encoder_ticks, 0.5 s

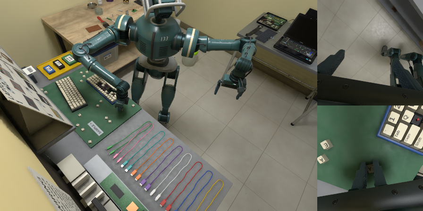R joints 89 29 -111 104 -99 80 -19, 418 -131 829, 2 -17 -98, -99 -10 0, 15. L joints 32 102 -16 109 105 -102 16, 322 472 1069, 0 0 -100, 0 -100 0, 110. Torso joints 373. Base. Camera 1074 210 1825, -60 -8 -80, -24 97 8
3065,2378,790,3237,918,2953,1837,15,2413,3204,1870,3290,3245,883,2230,110,373,0,0,2048

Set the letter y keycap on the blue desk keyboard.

3125,2480,790,3368,913,2971,1719,11,2413,3205,1870,3291,3245,883,2231,110,373,0,0,2048
